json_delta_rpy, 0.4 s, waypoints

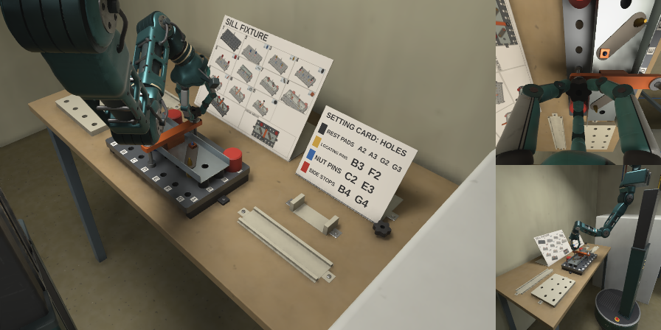R 392 337 148, 0 0 -100, -95 31 0, 27, tips 0 -21 152, 20 11 152, -18 11 152. Base. Camera -11 -527 776, 42 63 -66, 84 -55 1

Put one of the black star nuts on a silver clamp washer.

{"arm": {"position": {"x": -0.1, "y": 0.3, "z": 0.5}, "rotation": {"roll": -0.1, "pitch": -0.4, "yaw": -6.8}, "grip": 0.21, "thumb": {"thumb_x": 0.0, "thumb_y": -2.3, "thumb_z": 0.2}, "index": {"index_x": 1.9, "index_y": 1.5, "index_z": 0.2}, "middle": {"middle_x": -2.7, "middle_y": 1.4, "middle_z": 0.2}}}
